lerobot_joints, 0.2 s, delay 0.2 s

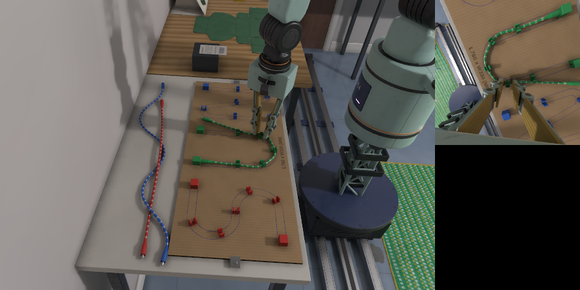R joints -28 42 131 -2 7 -32, 535 270 38, 0 0 -100, 88 -47 0, 26. Torso joints 162. Camera 677 1101 757, 0 -72 -70, -100 -4 4
{"j1.pos": -28.3, "j2.pos": 41.8, "j3.pos": 130.7, "j4.pos": -1.7, "j5.pos": 7.5, "j6.pos": -32.3, "grip.pos": 14, "t1.pos": 161.7}

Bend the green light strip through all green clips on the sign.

{"j1.pos": -28.1, "j2.pos": 42.6, "j3.pos": 130.6, "j4.pos": -0.2, "j5.pos": 6.9, "j6.pos": -33.4, "grip.pos": 13, "t1.pos": 161.4}
